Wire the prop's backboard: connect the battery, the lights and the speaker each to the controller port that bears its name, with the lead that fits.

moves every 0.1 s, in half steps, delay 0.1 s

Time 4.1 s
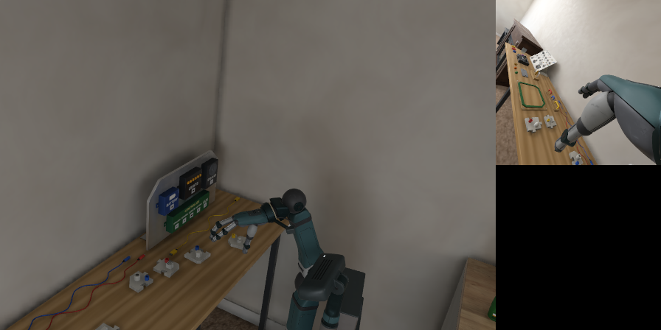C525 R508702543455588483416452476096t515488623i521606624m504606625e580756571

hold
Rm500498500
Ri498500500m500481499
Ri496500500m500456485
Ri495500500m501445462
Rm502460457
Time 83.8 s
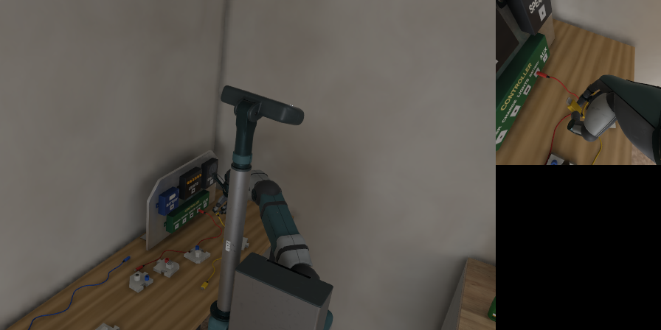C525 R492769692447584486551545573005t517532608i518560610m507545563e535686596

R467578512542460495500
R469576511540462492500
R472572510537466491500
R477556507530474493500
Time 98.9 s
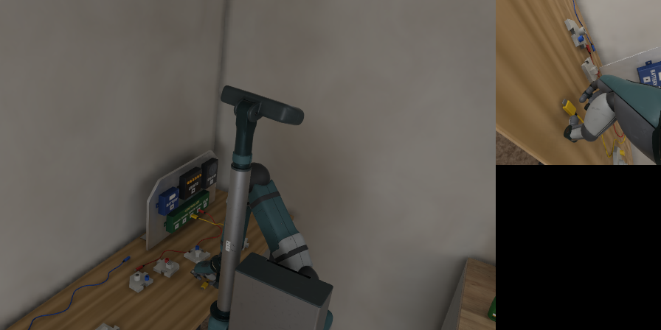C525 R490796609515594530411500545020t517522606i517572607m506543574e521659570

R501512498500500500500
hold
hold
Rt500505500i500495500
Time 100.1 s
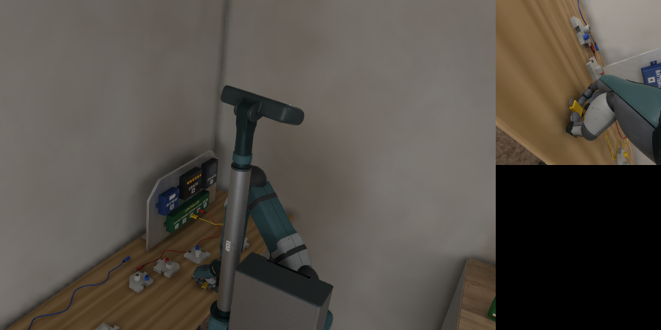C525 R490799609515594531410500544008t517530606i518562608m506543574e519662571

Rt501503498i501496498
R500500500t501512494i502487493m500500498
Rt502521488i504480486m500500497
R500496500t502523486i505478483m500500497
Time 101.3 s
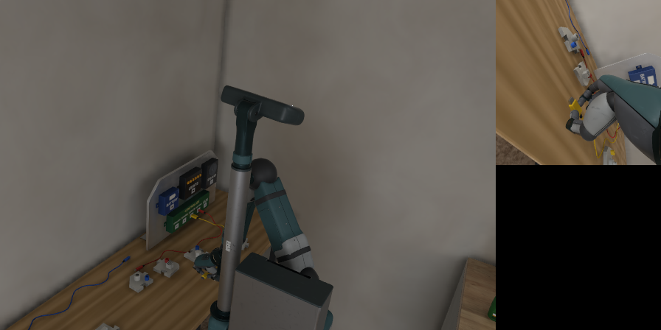C525 R490787609515594531410499544005t520532607i518560609m507543565e526652564

R498502506496510505500m500501498
R496504511489520513500
R493506515485532520500
R492508518482538524500
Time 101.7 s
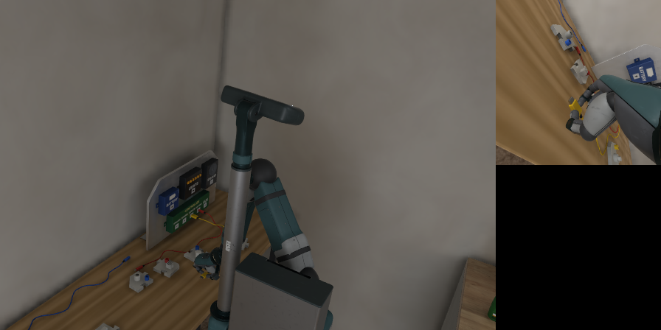C525 R489788610512596525415496553005t520532607i518560609m507544563e526652565

R491510520481542527500
R491512520480544529500
R491512520478544529500
R491510520480544529500
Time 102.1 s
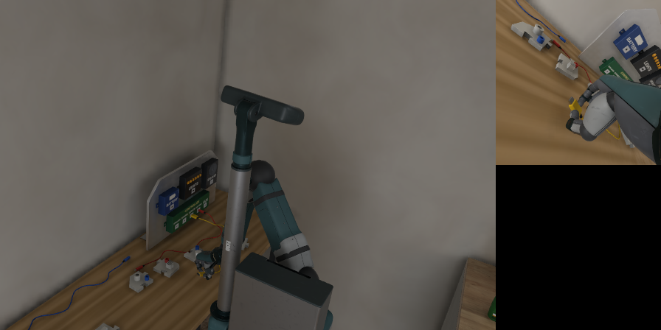C525 R487790613496600508438491578005t520532607i518560609m507544563e525655568

R492512518479544531500
R491512520479544531500
R492512518480542529500t500524484i506475480m500501500
R494510517483538528500
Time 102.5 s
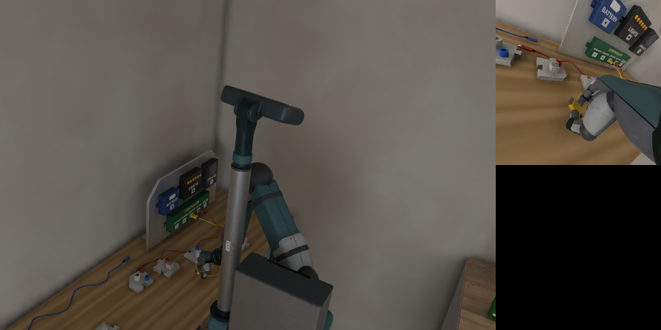C525 R484792617475597498468494594005t520532607i518560609m507544563e524659572

R496510513486530523500
R497508510491522516500
R498504506495512509500
hold
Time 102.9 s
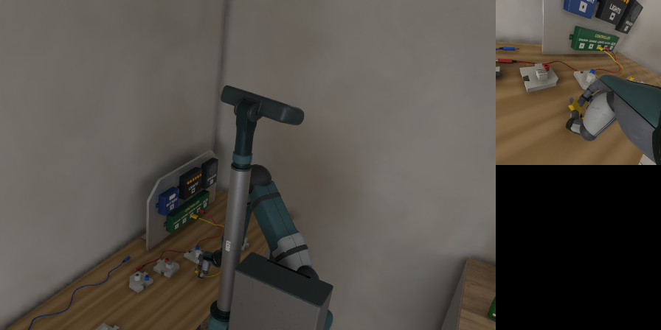C525 R482794619460592495488500599005t520532607i518560609m507545563e523662575

hold
R502500501500500500500
R500500500499502502500t499523485i506476481
R496506499500510513500t498519488i505479485m500500499
R494510498503518524500t497515491i504482488
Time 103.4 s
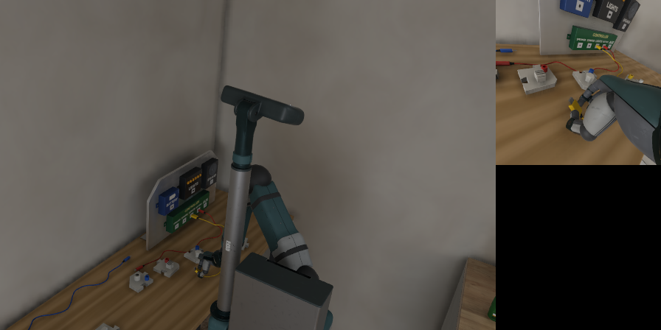C525 R482794620458591496490500599005t519532607i518560609m507545563e523663575

R494514498502520528500t497512493i503485490
R494514500502518528500t498510494i503486491
R494514500502516526500t499509495i501488492
R492514499502514526500t500508496i499489493
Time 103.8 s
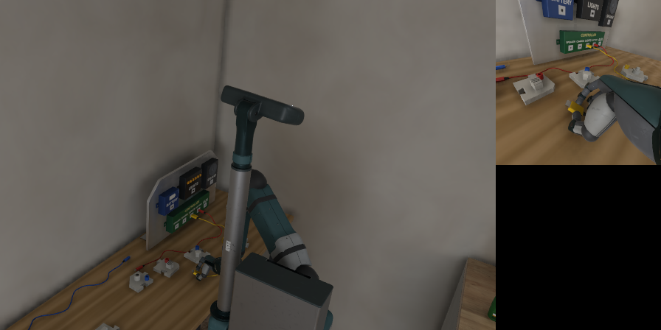C525 R480797620441581504504498600005t515532607i520560609m507545562e520669578

R492514499500514525500t501507496
R494512500499512523500
R496510501500510521500t502506497i502489494m500500501
R496508499500508519500
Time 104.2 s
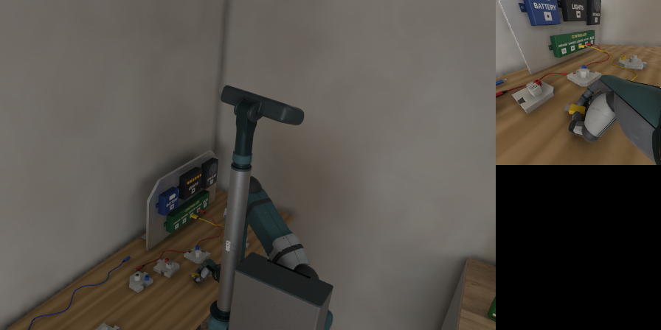C525 R478799620429569510514499599006t515532607i518561609m507545562e517676582

R496506499i502490494
R498504499501502504500
hold
hold
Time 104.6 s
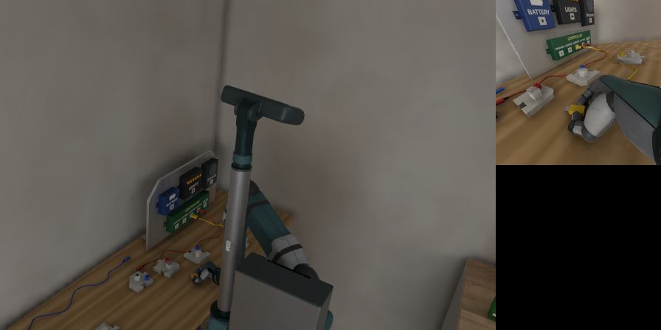C525 R477799620424564513517500599006t516532607i518560608m507545563e516680583

Rt501507496i503489493
R500500500t501511494i503486491
R499484502
R499466502t501512494
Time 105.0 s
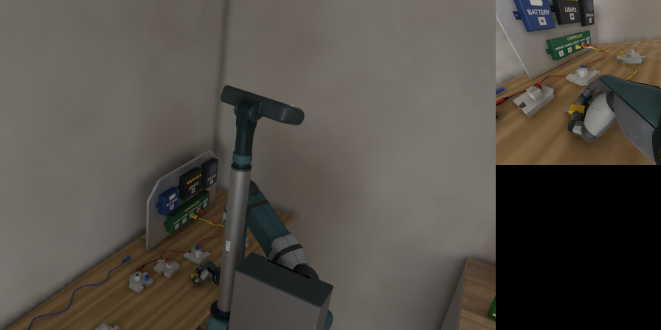C525 R477799620424564513517500599006t516532607i519560608m507545563e516680583

R500458500
R501464498
R500478500
hold
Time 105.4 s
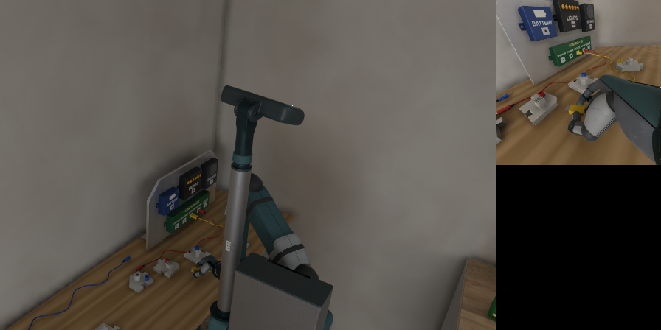C525 R477791620424564513517500599006t516532607i518560608m507545563e518673580

R500498500
hold
R502496501
R508476509500502500500
R515452519501504498500
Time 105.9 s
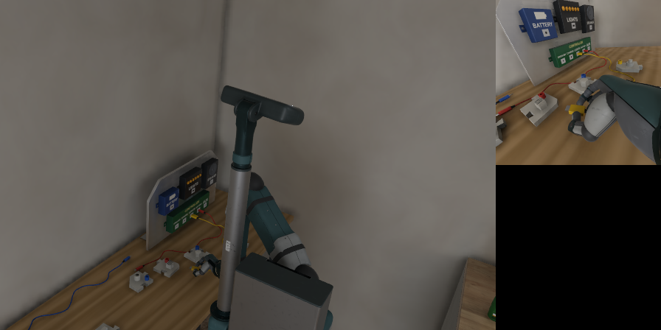C525 R478790621424564513517500599006t516532607i518560608m507545563e519671579

R524428531501508498500
R531412541501510498500
R531408554501512498500
R531412567499512497500
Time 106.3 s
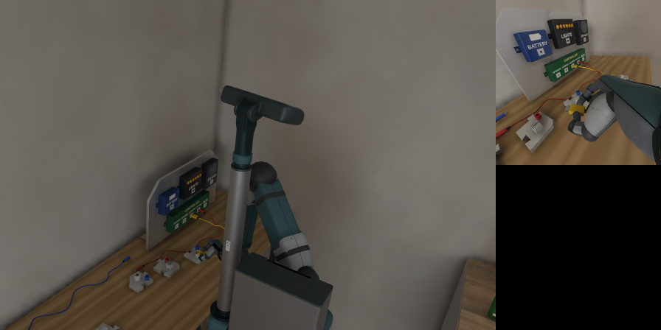C525 R483774628426565518523499597006t516532607i518560608m507545563e527659574

R531422581499514497500
R529434593501512498500
R526446603501512498500t503512494
R524456609501512498500
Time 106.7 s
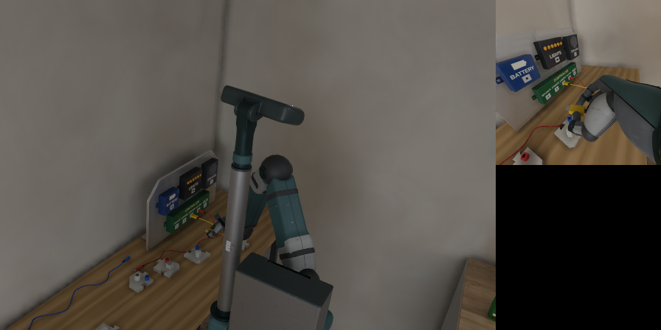C525 R489758646429566524532500595006t516532607i518560608m507545563e537649568

R521464612501510496500
R514470614501508496500
R500478616501506498500
R487484618501504498500
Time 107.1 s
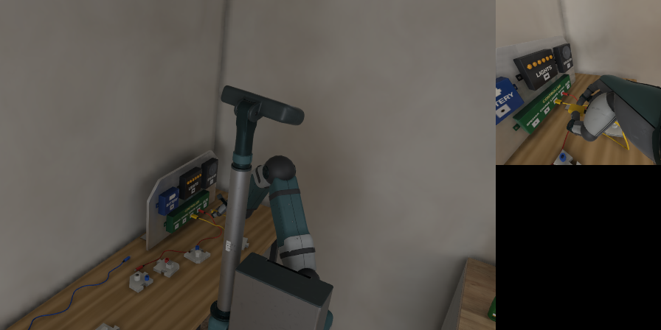C525 R491751670432568529538499593006t518532607i518560608m507545563e540652572

R473496615
R461506609
R453512600503498499500
R448512588503496499500
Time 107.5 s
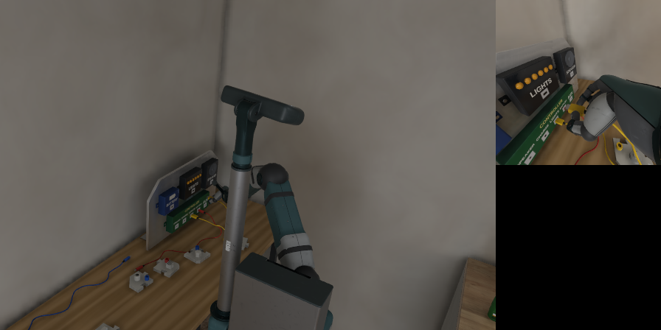C525 R484750694433568529538499592006t518532607i518560608m507545563e537664583

R452512564
R459512542502496501500
R469508526
R477506518
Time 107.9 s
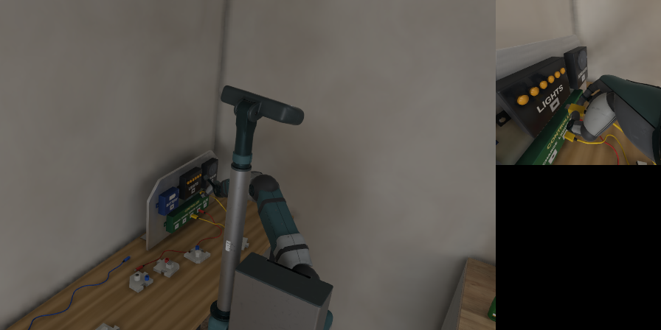C525 R475753706433569527536498593006t518532607i518560608m507545563e532678591

R489504509
R497502503500500500500
hold
hold
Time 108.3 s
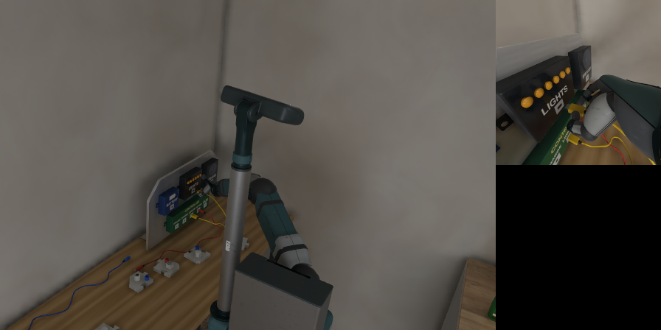C525 R473753708432569527535498594006t518532607i518560608m507545563e531683593

hold
hold
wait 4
R492498504501494490500
R485498508502488482500
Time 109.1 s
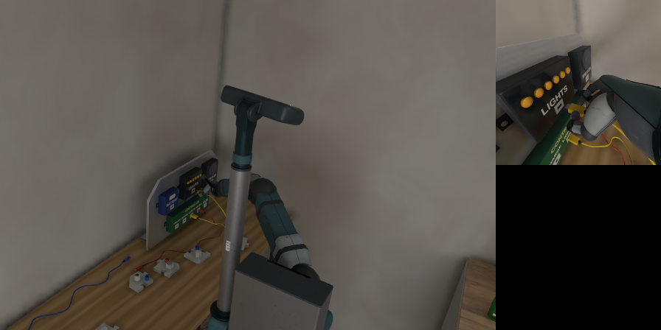C525 R473753708432569527535498594006t518532607i518560608m507545563e531683593

R485500508500490485500
R488502505
R491500503
R493498502
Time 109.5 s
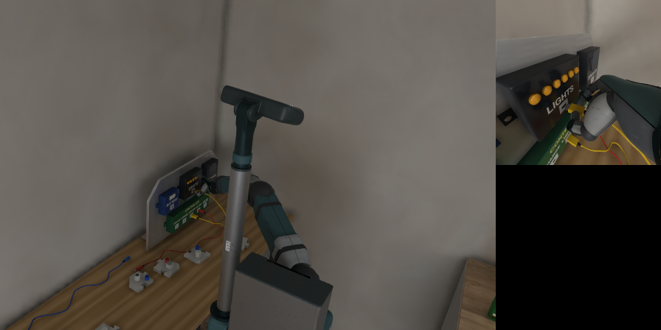C525 R470754710437574523529495596006t518532607i518560608m507545563e530686594

R497498501500500500500
R497496501
hold
R499502502
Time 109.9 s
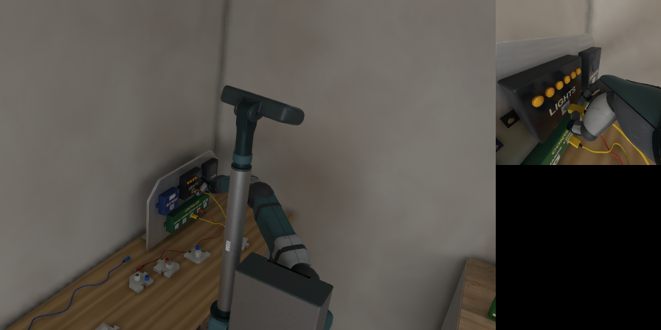C525 R469753710437574523529495596006t518532607i518560608m507545563e529687594

R499504502
R499504502
R499500502
R497498501
